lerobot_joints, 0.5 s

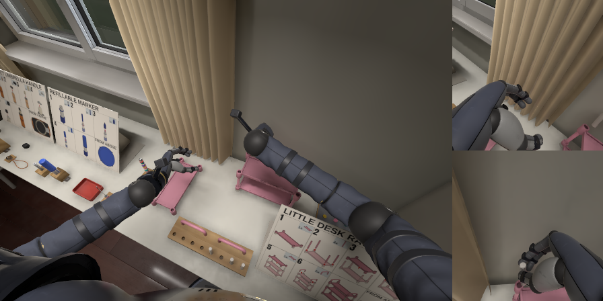R joints 44 11 -65 82 0 -76 110, 624 6 259, 31 34 -89, 79 -61 4, 4, tips 15 36 124, 24 55 126, 7 55 125, -10 43 56, -22 42 51. L joints -7 44 -28 113 -14 -32 123, 495 205 247, 50 -65 -57, -80 -60 0, 55, tips 15 -12 125, 24 -82 125, 6 -82 125, -10 -40 66, -21 -39 60. Torso joints 854. Base. Camera 123 13 846, 59 10 -80, 18 -98 0
{"right_j1.pos": 43.9, "right_j2.pos": 10.8, "right_j3.pos": -65.2, "right_j4.pos": 82.3, "right_j5.pos": -0.2, "right_j6.pos": -75.9, "right_j7.pos": 109.6, "right_grip.pos": 5, "right_thumb_x.pos": 14.8, "right_thumb_y.pos": 35.9, "right_thumb_z.pos": 124.4, "right_index_x.pos": 24.2, "right_index_y.pos": 55.5, "right_index_z.pos": 126.3, "right_middle_x.pos": 6.9, "right_middle_y.pos": 55.1, "right_middle_z.pos": 125.4, "right_ring_x.pos": -10.5, "right_ring_y.pos": 43.1, "right_ring_z.pos": 55.7, "right_little_x.pos": -22.0, "right_little_y.pos": 41.8, "right_little_z.pos": 50.5, "left_j1.pos": -7.4, "left_j2.pos": 44.0, "left_j3.pos": -28.2, "left_j4.pos": 113.3, "left_j5.pos": -14.5, "left_j6.pos": -31.9, "left_j7.pos": 122.8, "left_grip.pos": 58, "left_thumb_x.pos": 15.1, "left_thumb_y.pos": -11.6, "left_thumb_z.pos": 124.6, "left_index_x.pos": 23.6, "left_index_y.pos": -81.9, "left_index_z.pos": 125.5, "left_middle_x.pos": 6.3, "left_middle_y.pos": -81.8, "left_middle_z.pos": 125.5, "left_ring_x.pos": -9.6, "left_ring_y.pos": -40.2, "left_ring_z.pos": 66.4, "left_little_x.pos": -21.5, "left_little_y.pos": -38.9, "left_little_z.pos": 59.5, "t1.pos": 853.8, "forward.pos": 0.0, "left.pos": 0.0, "turn_left.pos": 0.0}

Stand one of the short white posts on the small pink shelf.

{"right_j1.pos": 43.5, "right_j2.pos": 10.0, "right_j3.pos": -65.6, "right_j4.pos": 79.4, "right_j5.pos": -1.2, "right_j6.pos": -73.9, "right_j7.pos": 109.9, "right_grip.pos": 0, "right_thumb_x.pos": 18.3, "right_thumb_y.pos": 49.9, "right_thumb_z.pos": 119.7, "right_index_x.pos": 22.1, "right_index_y.pos": 47.0, "right_index_z.pos": 123.2, "right_middle_x.pos": 6.2, "right_middle_y.pos": 48.2, "right_middle_z.pos": 121.6, "right_ring_x.pos": -10.2, "right_ring_y.pos": 42.7, "right_ring_z.pos": 55.7, "right_little_x.pos": -21.5, "right_little_y.pos": 41.5, "right_little_z.pos": 50.7, "left_j1.pos": -7.4, "left_j2.pos": 44.0, "left_j3.pos": -28.2, "left_j4.pos": 113.3, "left_j5.pos": -14.5, "left_j6.pos": -31.8, "left_j7.pos": 122.8, "left_grip.pos": 57, "left_thumb_x.pos": 15.2, "left_thumb_y.pos": -11.6, "left_thumb_z.pos": 124.6, "left_index_x.pos": 23.8, "left_index_y.pos": -81.2, "left_index_z.pos": 125.5, "left_middle_x.pos": 6.3, "left_middle_y.pos": -82.0, "left_middle_z.pos": 125.5, "left_ring_x.pos": -9.6, "left_ring_y.pos": -40.3, "left_ring_z.pos": 66.6, "left_little_x.pos": -20.5, "left_little_y.pos": -39.0, "left_little_z.pos": 59.6, "t1.pos": 853.8, "forward.pos": -0.1, "left.pos": 0.0, "turn_left.pos": 0.0}
